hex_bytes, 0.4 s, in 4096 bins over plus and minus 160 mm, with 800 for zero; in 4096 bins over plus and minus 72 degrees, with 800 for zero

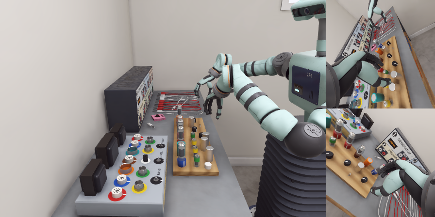R 205 322 1050, 0 100 0, -100 0 4, 40, tips 12 13 104, 18 66 105, 4 66 105. L 196 321 784, 0 100 0, 43 0 -90, 40, tips 13 -13 105, 18 -65 105, 4 -66 105. Base. Camera 494, -1 35 94, 100 3 0

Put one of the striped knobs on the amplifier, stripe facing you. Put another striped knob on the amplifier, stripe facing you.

7EB9CEB1A7FC7FA80E7E88008008008008008008008008008854C7B1B8008008007F6800800800800800800800800800800800800
